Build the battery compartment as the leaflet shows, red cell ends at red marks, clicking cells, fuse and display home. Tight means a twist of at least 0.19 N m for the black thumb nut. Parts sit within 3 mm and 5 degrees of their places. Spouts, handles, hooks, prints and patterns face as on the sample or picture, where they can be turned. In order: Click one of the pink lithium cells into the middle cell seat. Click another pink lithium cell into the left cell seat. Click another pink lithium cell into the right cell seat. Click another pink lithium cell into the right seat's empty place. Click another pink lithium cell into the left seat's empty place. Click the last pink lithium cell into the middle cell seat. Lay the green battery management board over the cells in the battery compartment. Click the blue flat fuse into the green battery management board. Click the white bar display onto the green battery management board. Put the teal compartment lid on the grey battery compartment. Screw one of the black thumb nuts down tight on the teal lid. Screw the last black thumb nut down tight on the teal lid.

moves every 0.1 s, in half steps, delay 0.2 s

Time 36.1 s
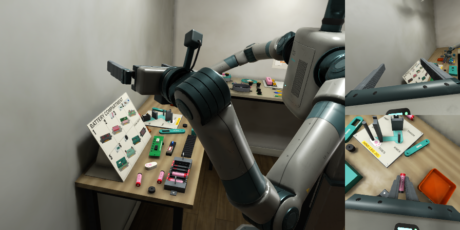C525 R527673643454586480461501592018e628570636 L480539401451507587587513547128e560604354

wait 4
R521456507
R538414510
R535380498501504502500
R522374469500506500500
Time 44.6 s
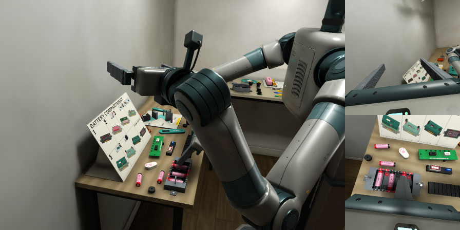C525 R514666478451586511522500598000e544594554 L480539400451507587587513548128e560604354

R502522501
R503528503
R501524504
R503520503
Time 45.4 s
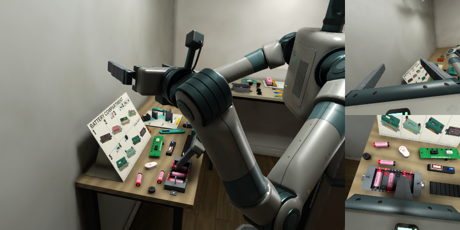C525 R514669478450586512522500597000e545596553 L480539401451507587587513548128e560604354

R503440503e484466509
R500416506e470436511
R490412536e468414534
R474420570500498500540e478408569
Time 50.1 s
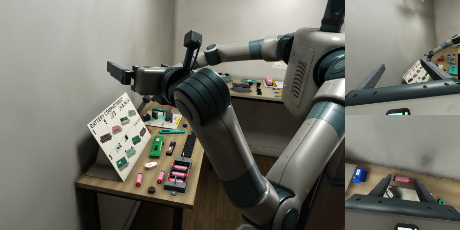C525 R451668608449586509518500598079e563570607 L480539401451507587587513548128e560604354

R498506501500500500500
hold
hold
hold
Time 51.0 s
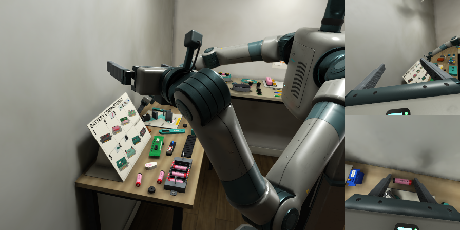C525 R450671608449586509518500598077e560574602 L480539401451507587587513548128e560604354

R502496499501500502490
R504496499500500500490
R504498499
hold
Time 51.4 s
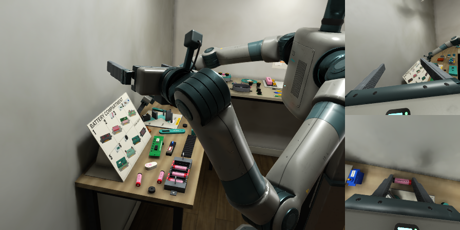C525 R450671608449585509518500598067e560574603 L480539401451507587587513548128e560604354

hold
hold
hold
hold
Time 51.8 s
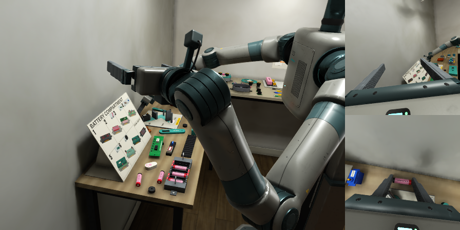C525 R450671608449586509518500598067e560574602 L480539401451507587587513548128e560604354

R524456495
R545414489500498500500
R550380478500488500500
R548374457500476500500
R545386431500466500500
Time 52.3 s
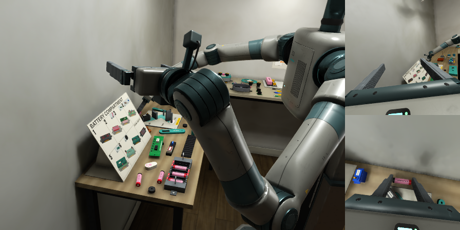C525 R453664608449586509517500598067e563569607 L480539401451507587587513547128e560604354

R547402410500462500500
R552424392499462498500e527456528
R559442379498460499500e523466523
R563462370498460499500e516478514
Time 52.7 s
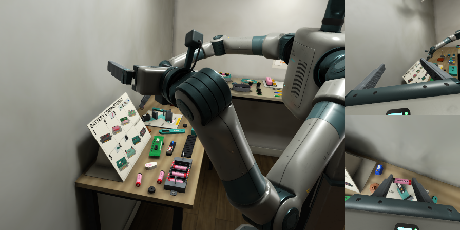C525 R460646597448585501500499600067e572558617 L480539401451507587587513547128e560604354

R568476366498460499500e509486508
R568482364500460500500
R568488366500460500500
R568488366500460500500
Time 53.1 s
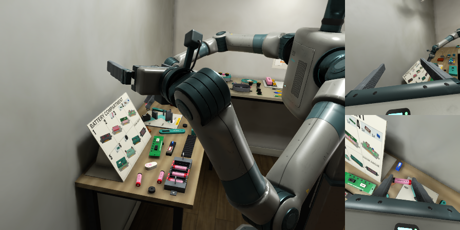C525 R470640576449585489478500598067e576554621 L480539401451507587587513547128e560604354

R568488366499460498500
R568488366499460498500e479498485
R568488366498462499500e471496479
R569488368498462501500e468498476
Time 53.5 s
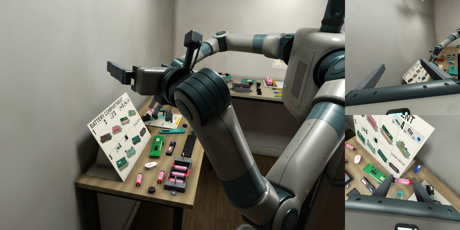C525 R480638555453586479457499590067e575553620 L480539401451507587587513547128e559604354

R569490368500462500500e463500471
R569490370500460500500e460500468
R569490370500460500500e454500461
R569488370499460498500
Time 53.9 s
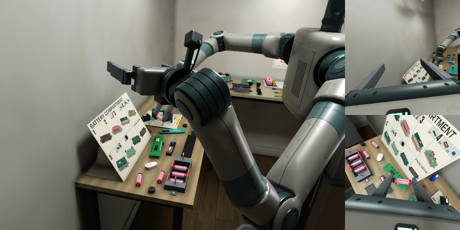C525 R491637533459586469439499579067e571553617 L480539401451507587587513547128e560604354

R569488370499460498500
R571494370500462500500
R572502372498462501500e441508438
R568518375498462501500e442520433
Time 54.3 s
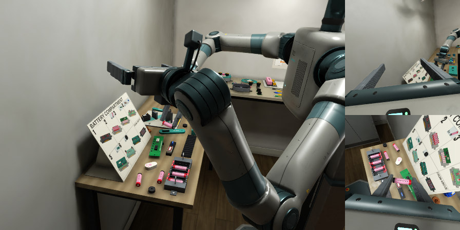C525 R501635512467586461423499564067e564553611 L480539401451507587587513548128e560604354

R564534382498460501500e442524429
R558554396500460500500
R549568417500462500500
R537568446500462500500
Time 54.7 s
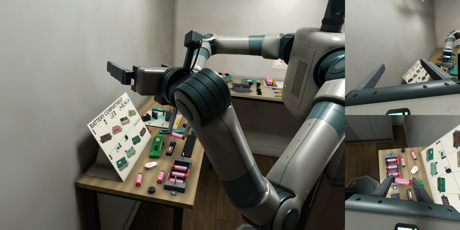C525 R512639491476586454411499545067e555556601 L480539401451507587587513548128e560604354

R524558468498464501500
R513538488498474501500
R507520496
hold
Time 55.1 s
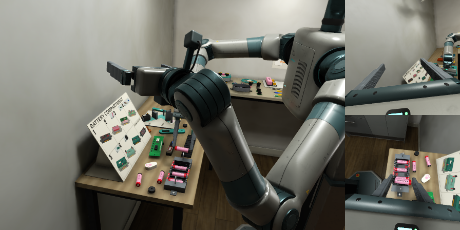C525 R517650482486586450403500526067e549561593 L480539400451507587587513548128e560604354

hold
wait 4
R503498503
hold
hold
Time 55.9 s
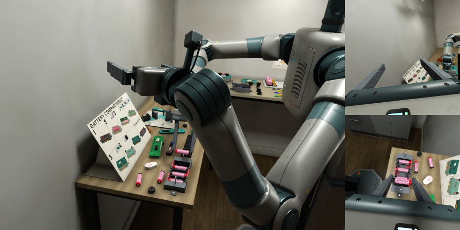C525 R517651482488585449402500522067e548562592 L480539401451507587587513548128e560604354

R503498503
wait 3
R502542501e496520487
R502580501e498546480
R502590501e500556477
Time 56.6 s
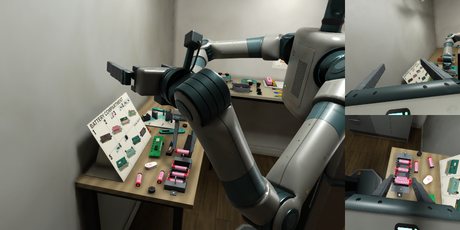C525 R517652482488585449402500522067e549562592 L480539401451507587587513548128e560604354

R502570501500500500500
R502544501
R502526501
hold
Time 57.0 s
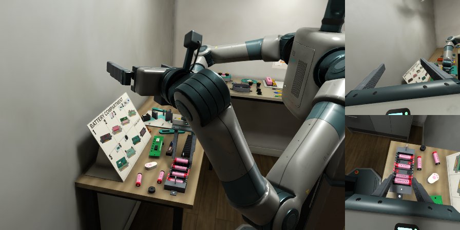C525 R517665482489586449402500522067e549569589 L480539401451507587587513548128e560604354

R502506501
R502500501
hold
hold
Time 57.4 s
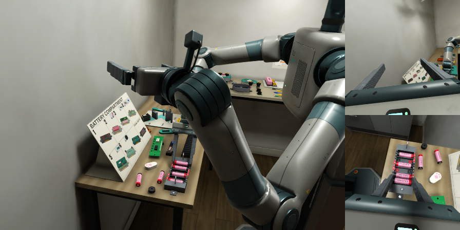C525 R517667482489586449402500522067e549571589 L480539401451507587587513548128e560604354

R502498501500500500510
R502498501500500500506
R502496501
R502492501
R502486501502500499500
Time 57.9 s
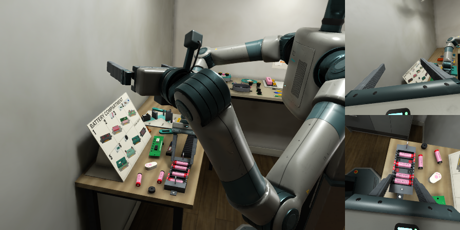C525 R517667482489586450402500522073e549571589 L480539401451507587587513548128e560604354

R503488503516500498500
R503494503529500494460
R505502503539500491460
R503504503545500489487
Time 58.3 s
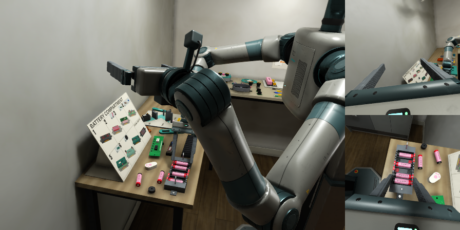C525 R517666482489587451402500522073e548570588 L480539401451507587587513548128e560604354

R504502505547500491500e444460397
R502500508547500491500
R504500507547500491500
R504500507545500491500
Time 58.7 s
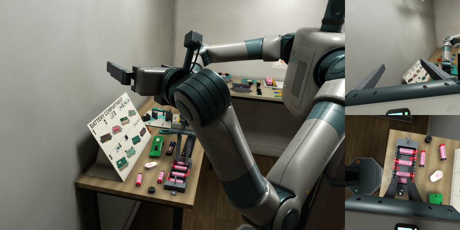C525 R518667482494596472402500522030e540564575 L480539400451507587587513548128e560604354

R504506505533500493500
R503514503
R503520503
R503524503
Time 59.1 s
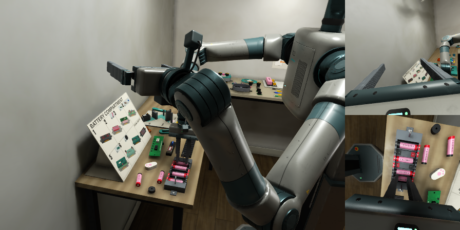C525 R518667483499600497402500522030e533560559 L480539400451507587587513548128e560604354

R503526503
R503528503
R503522503
hold
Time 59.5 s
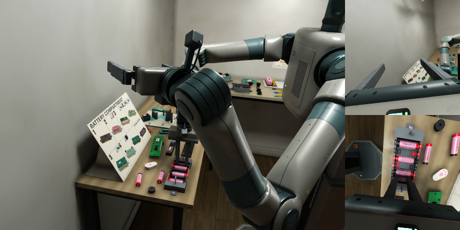C525 R518670483500600500402500522030e533562557 L480539401451507587587513548128e560604354

hold
R503496503e498490499
R503468503e497474503
R503442503e496458507
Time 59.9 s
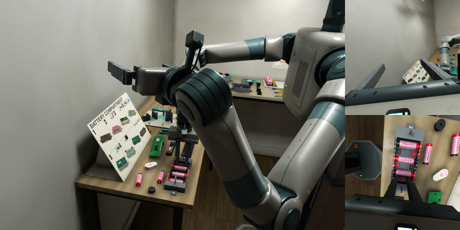C525 R518670483500600500402500522030e533562556 L480539401451507587587513548128e560604354

R498418501
R474416491490496503500
R446424478480492504506
R414442468472488504500
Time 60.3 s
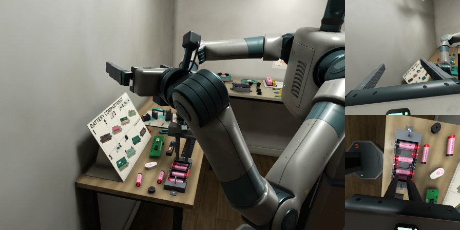C525 R517664483500600500402500522030e532556558 L479539401451507587587513547128e560604354

R398458462470486502500
R390472458468486503500
R386480458468488503500
R386488458468488505500
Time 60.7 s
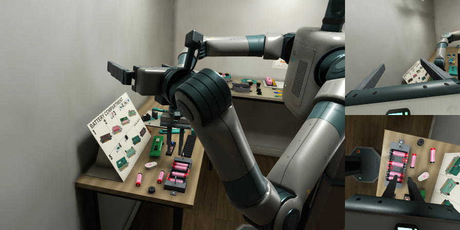C525 R506653479499599488401501516036e533553561 L480539401451507587587513548128e560604354

R388496457466488505500
R395506459466486505500
R404514463466486505500
R427520471468488505500
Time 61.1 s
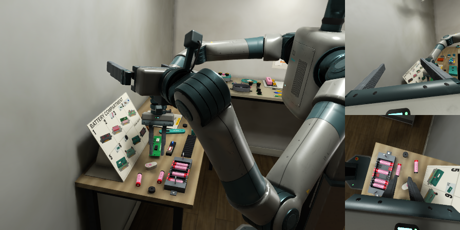C525 R487651471499595470400502509036e533560559 L480539400451507587587513548128e560604354

R452524478470488504500
R474518489478492504500
R490510494487496504500
hold
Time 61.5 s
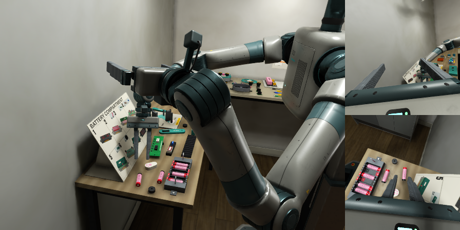C525 R474654466501589454400502501036e534571553 L480539400451507587587513548128e560604354

hold
hold
hold
R503540480500500500494
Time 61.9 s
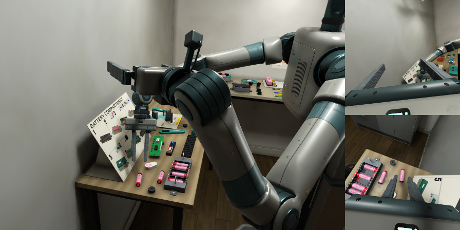C525 R472655465501586448400500499036e535574553 L480539401451507587587513548128e560604354

R504578462
R505592453
R505578459
R503554472
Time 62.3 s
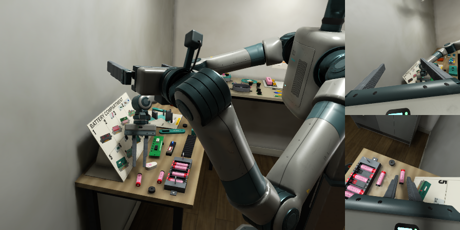C525 R472663462501586448400501499030e536578549 L480539401451507587587513548128e560604354

R503534482
R504518493
hold
hold
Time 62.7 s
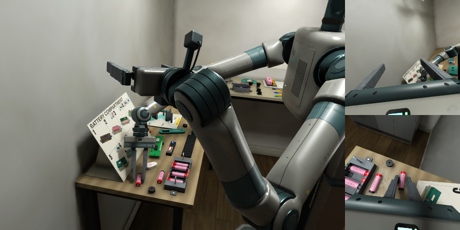C525 R472672457501586448400500499030e537584539 L480539400451507587587513548128e560604354

hold
hold
R502498501501500502470
hold
hold
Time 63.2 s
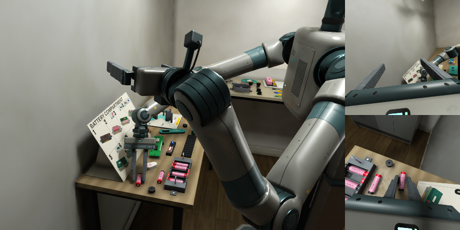C525 R472673456501586449400500499030e537585538 L480539401451507587587513548128e560604354

hold
hold
hold
R503456524
R504418543500504500500
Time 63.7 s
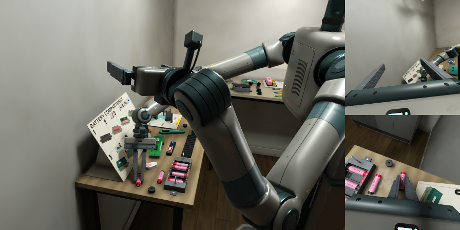C525 R472673456500586449400500499018e537585538 L480539401451507587587513548128e560604354

R502400543500516500500
R508412527499530498500
R513428509498540499500e491438563
R519438501498546501500e490436553
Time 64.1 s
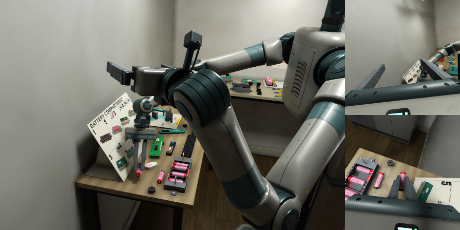C525 R472662461497586449400499504018e536579547 L480539401451507587587513547128e560604354

R527444499498548501500e493432548
R533448499499548498500
R539452499498548499500
R543456498498548499500
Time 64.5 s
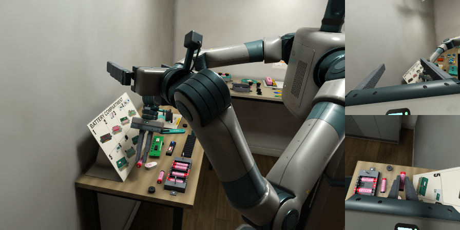C525 R474652461484586451404499529018e535568558 L480539400451507587587513548128e560604354

R548462499498548499500
R549466498499550498500
R551470498499550498500e498486499
R551472498499550498500
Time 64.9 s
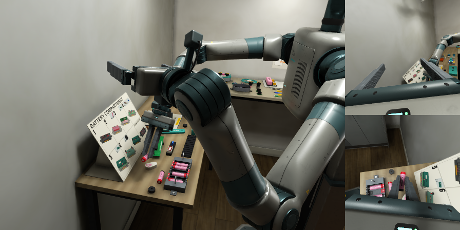C525 R481646461472586457415499553018e534558563 L480539401451507587587513547128e560604354

R553476497498550501500
R554482499498550501500
R556488501498550501500
R556492501500550500500
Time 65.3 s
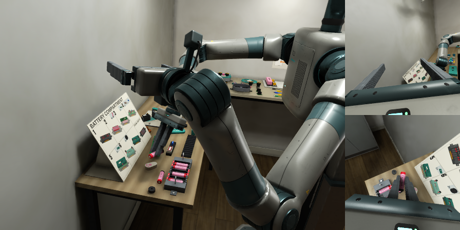C525 R489642461462586466433500574018e534557563 L480539400451507587587513547128e560604354

R558498500500550500500e494530458
R558504500500550500500e495532452
R556512501500548500500e496536449
R554518501500548500500
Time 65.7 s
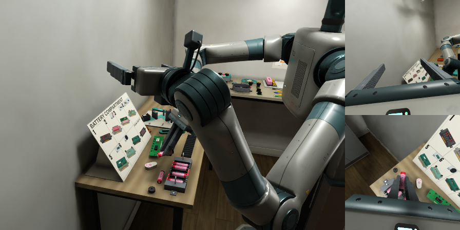C525 R498641460454586478456500590018e534562559 L480539401451507587587513547128e560604354

R551528502501548502500
R545534504501550502500
R537540506501550502500
R529540506500550500500
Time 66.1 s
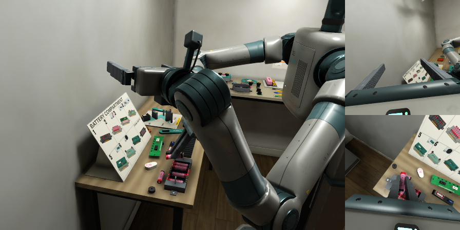C525 R506645460449586491482500598018e533569551 L480539400451507587587513548128e560604354

R519536507500548500500
R510528507500546500500
R508518506500534500500
Re502510479
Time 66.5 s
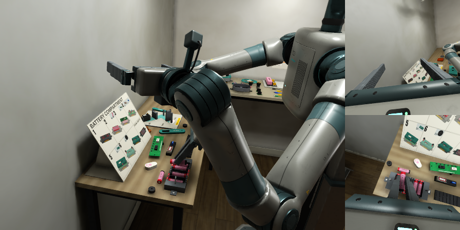C525 R510651461449586505510500599018e535579542 L480539400451507587587513548128e560604354

hold
hold
hold
hold
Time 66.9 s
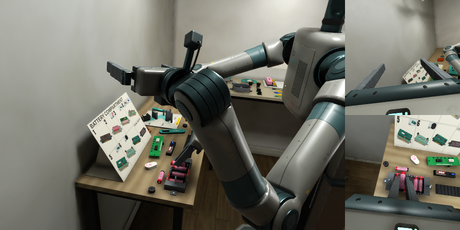C525 R511653461450586511522500598018e536582537 L480539400451507587587513548128e560604354

R501538502
R501574502
R501586502
R502566501
R502542501
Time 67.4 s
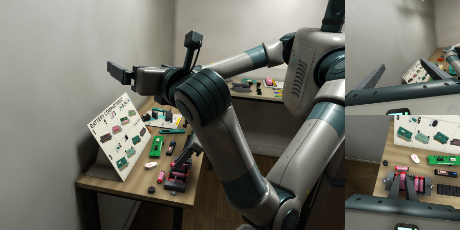C525 R511658461450586511522500598018e537585537 L480539401451507587587513548128e560604354

R503526503
R502514501
hold
hold
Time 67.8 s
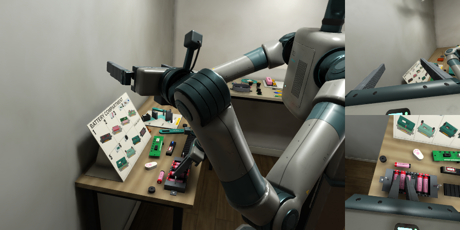C525 R511667462450586511522500598018e539590537 L480539401451507587587513548128e560604354

hold
hold
R502498501501500502510
R502498501501500502506
hold
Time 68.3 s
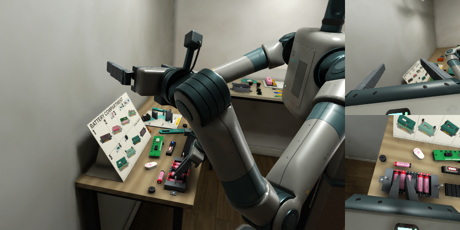C525 R511668461450586511522500598018e539591536 L480539400451507587587513548128e560604354

hold
R502492501
R503482503
R502478506
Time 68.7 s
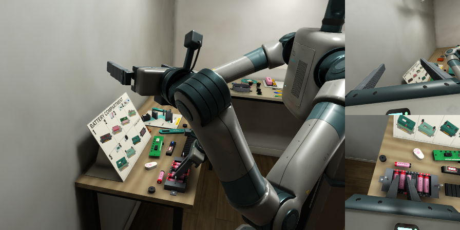C525 R511668461449585511522500598024e539591536 L480539400451507587587513548128e560604354

R501482510
R501488510
hold
R502496506
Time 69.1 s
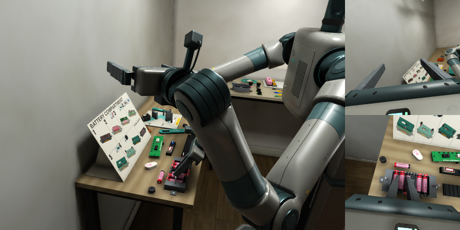C525 R511666462449585511522500598024e539589537 L480539401451507587587513548128e560604354

hold
R503498503500500500476
hold
hold
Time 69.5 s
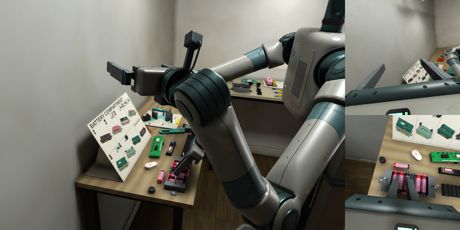C525 R511665463449585511522500598024e539589538 L480539401451507587587513548128e560604354

R501498502
R501502502
R501510502e501500496
R502518501e503504495
R502522501
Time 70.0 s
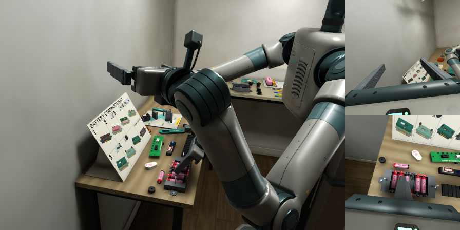C525 R510666463449586511522500598000e539589538 L480539401451507587587513548128e560604354

R502524501
R504528501
R502524501
R502522501
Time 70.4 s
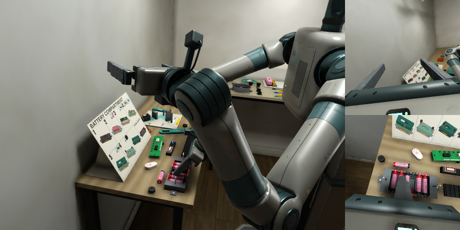C525 R510669463449585512522500598000e539590537 L480539401451507587587513548128e560604354

hold
hold
R502496501499500496500
R502468501
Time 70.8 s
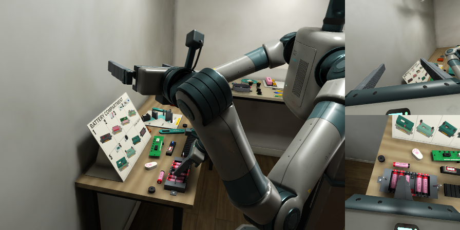C525 R510669463448585511522500598000e540590537 L480539401451507587587513547128e560604354

R502440501
R499418502
R482426501500498500500e479450506
R461446503500494500540
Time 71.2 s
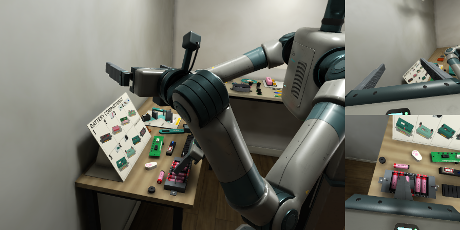C525 R510664463450586511522500598000e539589538 L479539400451507587587513548128e560604354

R449470502500492500540
R452488501500492500540
R469496500500494500540
R486498502500496500540
